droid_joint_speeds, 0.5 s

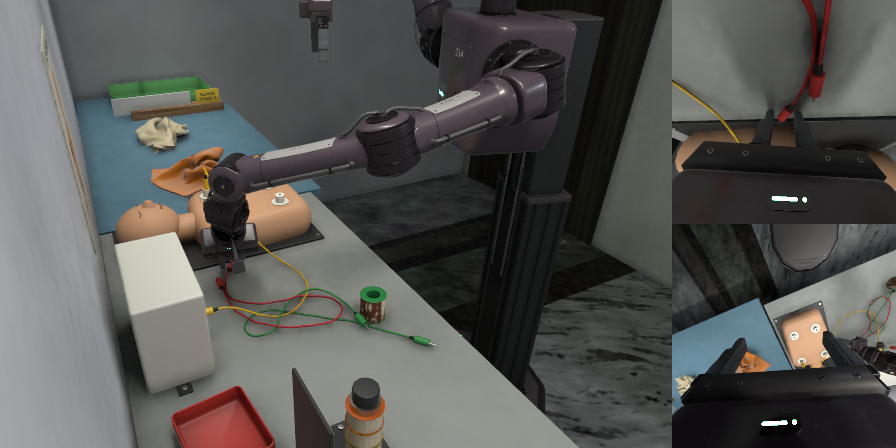R joints -18 146 51 110 -84 55 148, 401 -192 1216, 0 0 -100, 0 100 0, 110. L joints 77 18 -97 42 -57 26 34, 643 86 824, 4 -50 -87, 100 9 0, 27. Torso joints 727. Base. Camera 581 1054 1448, -15 -86 -49, -98 17 1

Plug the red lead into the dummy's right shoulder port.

[0.00, 0.00, 0.00, 0.00, 0.00, 0.00, 0.00, 0.00, -0.01, -0.03, -0.01, -0.04, 0.01, -0.01, 0.00, 1.00, 0.000, 0.000, 0.000, 0.000]
